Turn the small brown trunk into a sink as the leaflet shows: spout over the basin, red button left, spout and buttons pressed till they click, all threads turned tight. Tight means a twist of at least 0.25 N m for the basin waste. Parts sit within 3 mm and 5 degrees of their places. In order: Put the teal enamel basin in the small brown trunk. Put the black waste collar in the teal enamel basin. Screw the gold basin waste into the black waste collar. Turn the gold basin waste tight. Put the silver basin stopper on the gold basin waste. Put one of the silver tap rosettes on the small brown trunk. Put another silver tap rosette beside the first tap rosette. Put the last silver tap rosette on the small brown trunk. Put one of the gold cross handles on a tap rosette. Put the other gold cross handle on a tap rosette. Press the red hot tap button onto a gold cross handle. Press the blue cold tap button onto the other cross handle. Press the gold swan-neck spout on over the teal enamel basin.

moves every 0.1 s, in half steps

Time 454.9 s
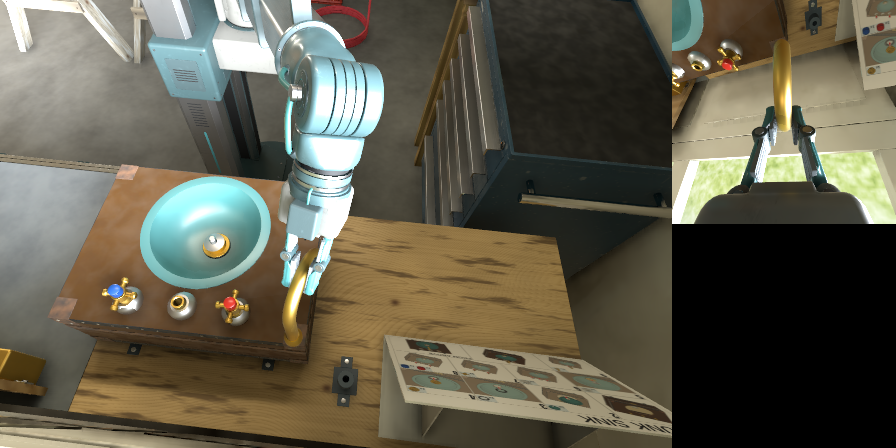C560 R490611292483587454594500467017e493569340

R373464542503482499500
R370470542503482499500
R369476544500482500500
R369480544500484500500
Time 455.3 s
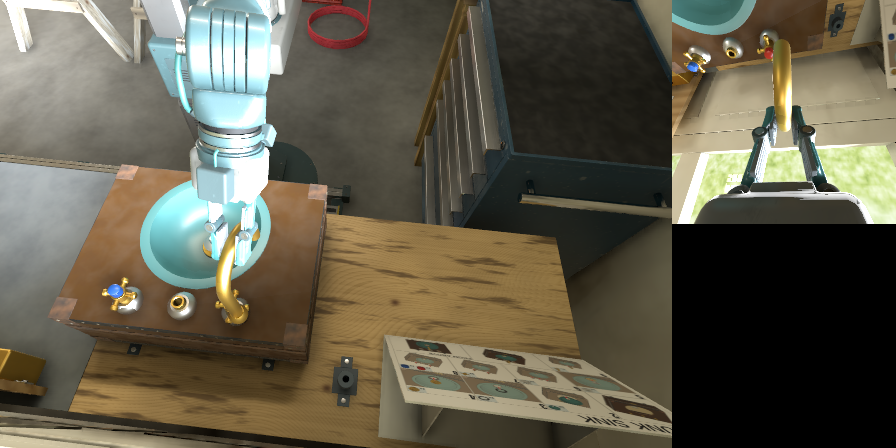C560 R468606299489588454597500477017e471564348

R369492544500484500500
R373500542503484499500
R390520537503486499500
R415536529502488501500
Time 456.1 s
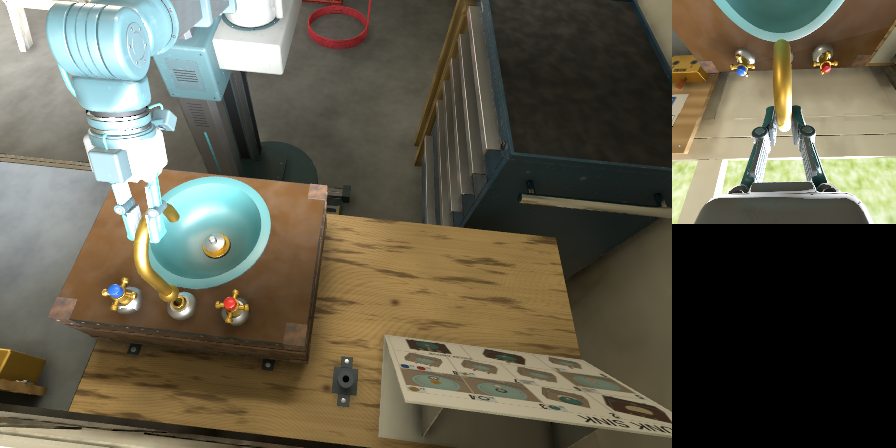C560 R439613308495589454599501490017e443571357

hold
R500500500
hold
hold
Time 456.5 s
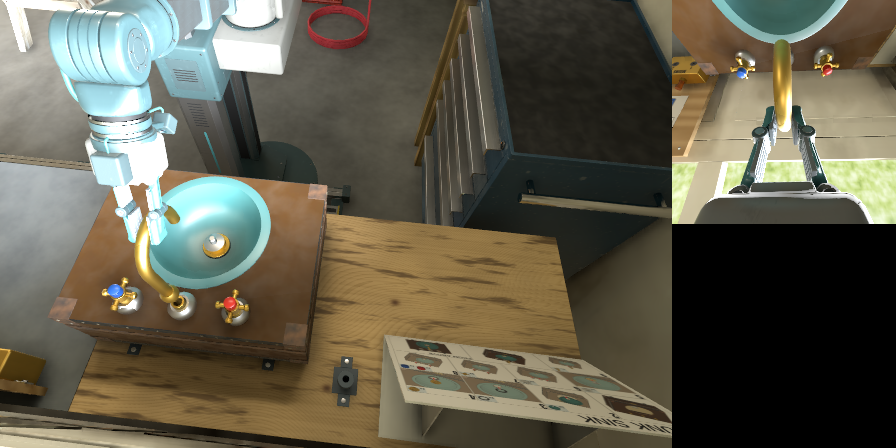C560 R439614308495589454599500490017e443572357

hold
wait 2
R499510502
R501522503499500502500
R501530503
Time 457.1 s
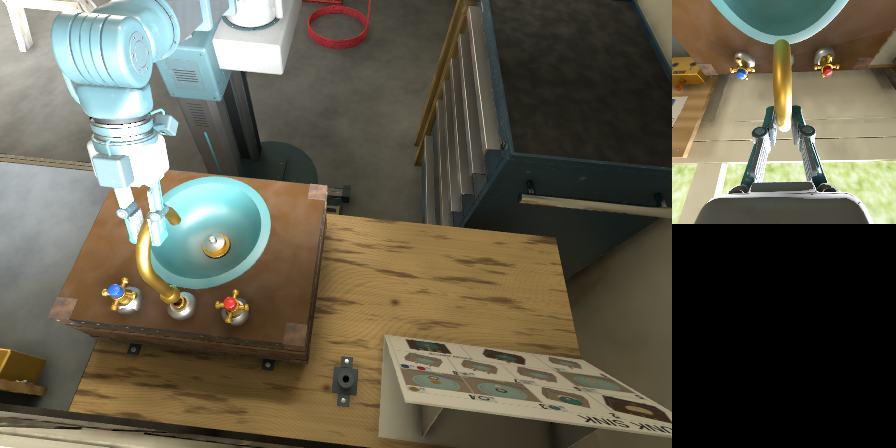C560 R439615308495589454599501490017e443573358

R502532501
R499530502
R499530502
R500524500
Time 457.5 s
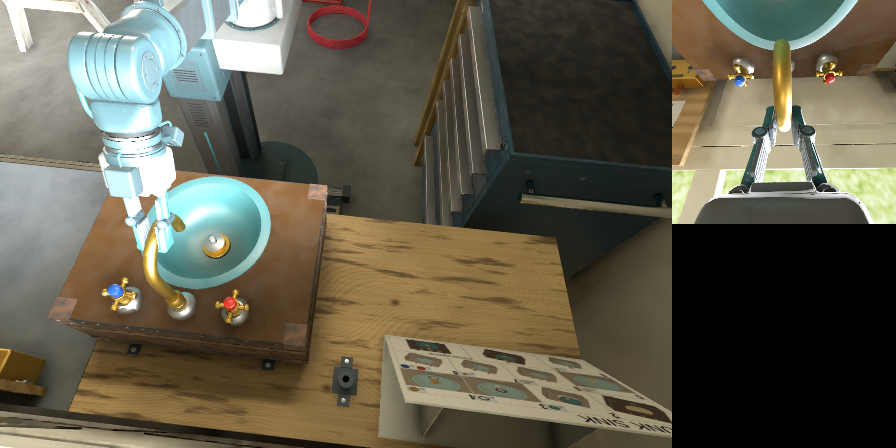C560 R439621308494588453599501490017e443578358

R500522500
R500520500
R500524500
R499524497
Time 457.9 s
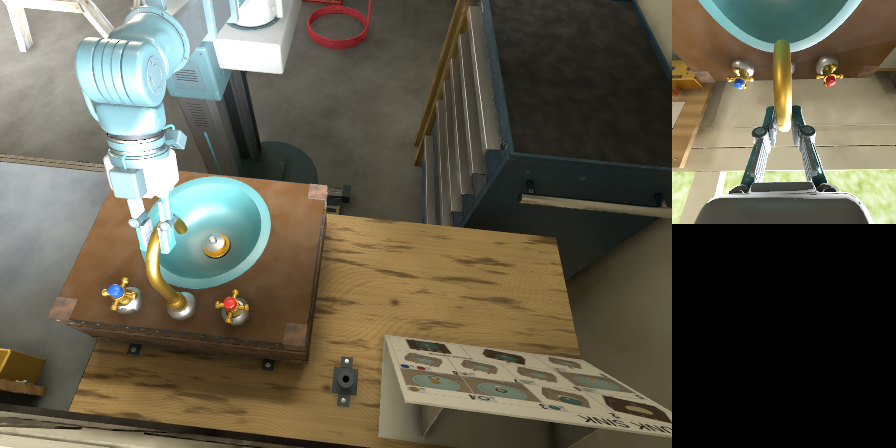C560 R439622309494588452599501490017e443580359

hold
hold
hold
hold
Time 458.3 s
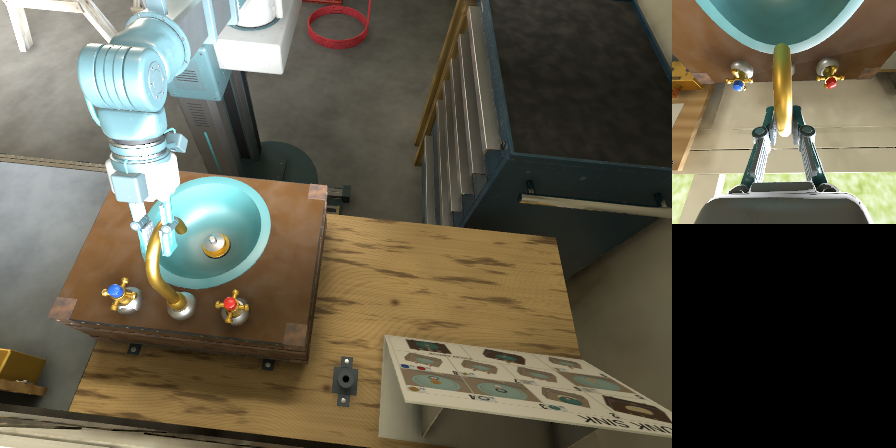C560 R439624308494588453599501490017e443581359

hold
R500502500
R500496500
R500494500
hold
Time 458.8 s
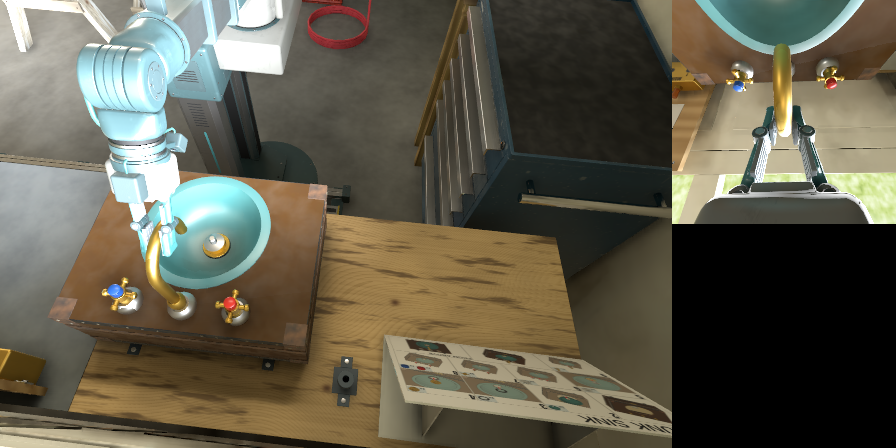C560 R439624308494588453599501490016e443580359

hold
R498496499
R498500499500500500524
hold
hold
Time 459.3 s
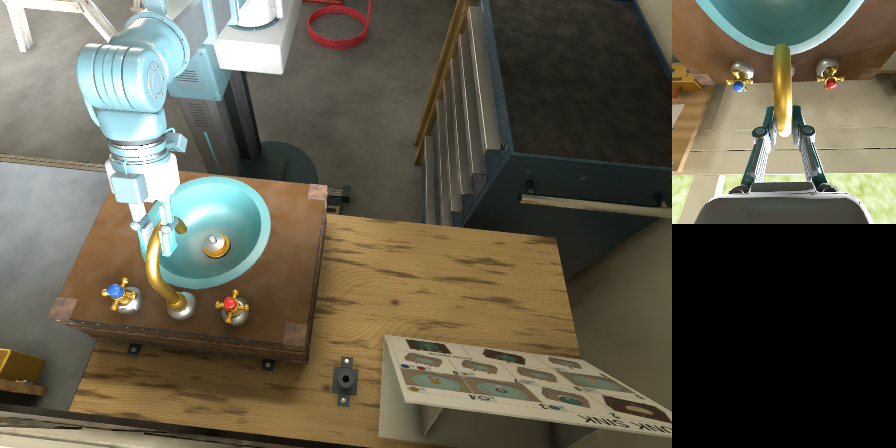C560 R439624308494588453599501490019e443580358

hold
hold
R502500501
hold
hold
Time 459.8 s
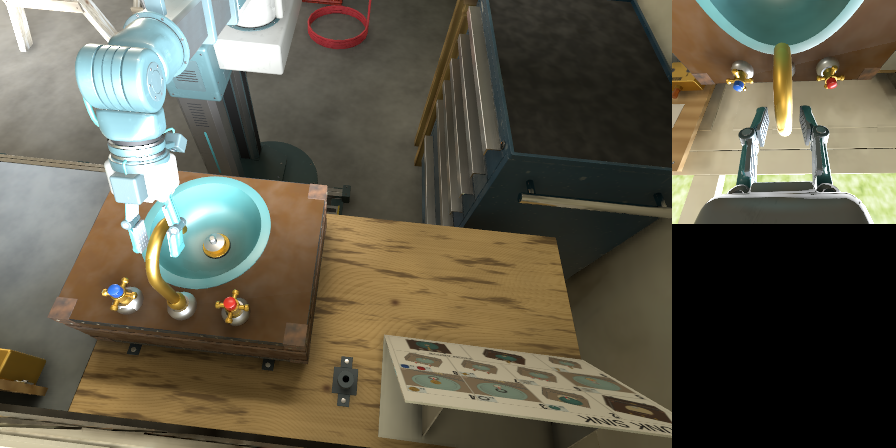C560 R439624308494588454599501490041e443580358

R502476508
R502450518
R505418539
R506402559
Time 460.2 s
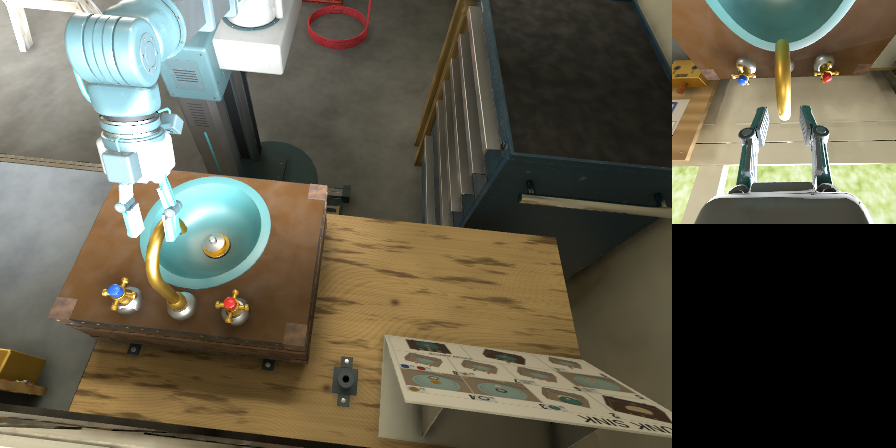C560 R439615312494588454599501490041e444574361

R506400584
R506408601
R506420608
R506428608
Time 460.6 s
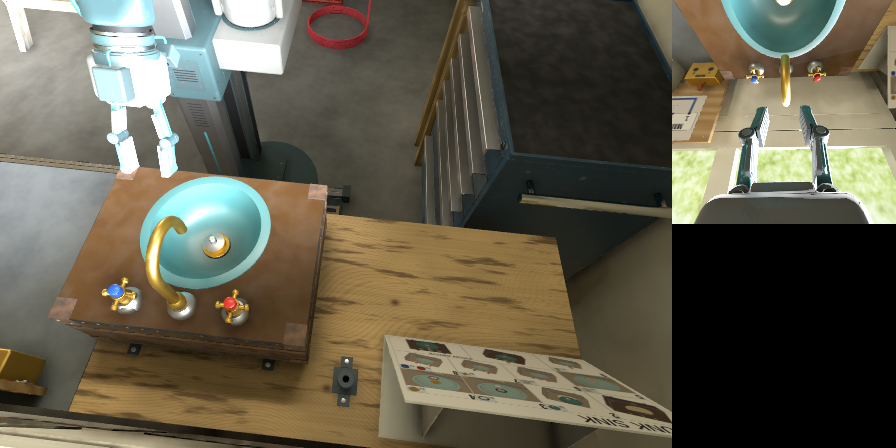C560 R440599329494588453599501490041e444561375

R504444590
R504458568
R503478538
hold
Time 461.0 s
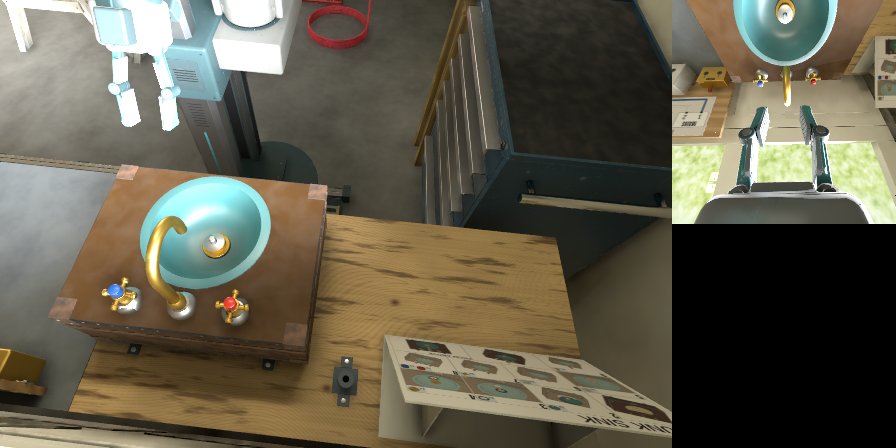C560 R441592340494588453599501490041e445555387

hold
hold
hold
hold
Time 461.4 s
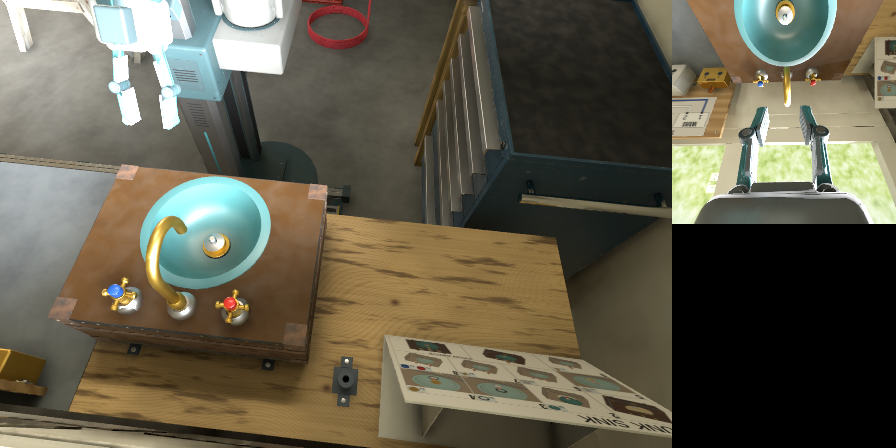C560 R441592340494588454599501490041e445555388

hold
hold
hold
hold
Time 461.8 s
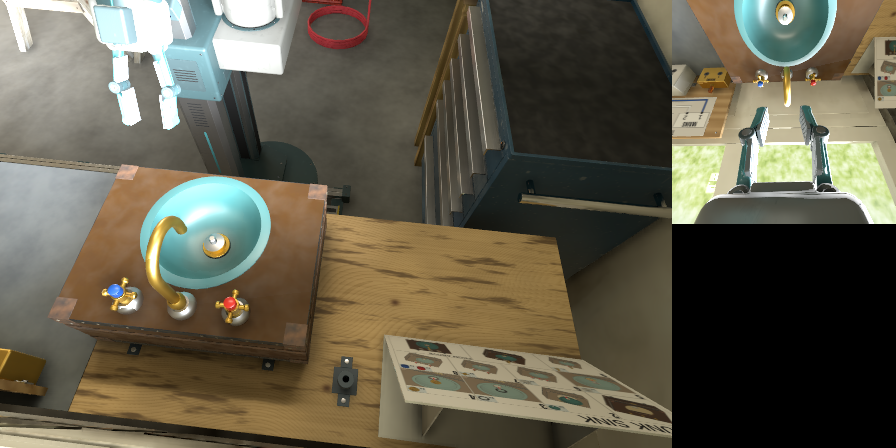C560 R441592340494588454599501490041e445555387

done
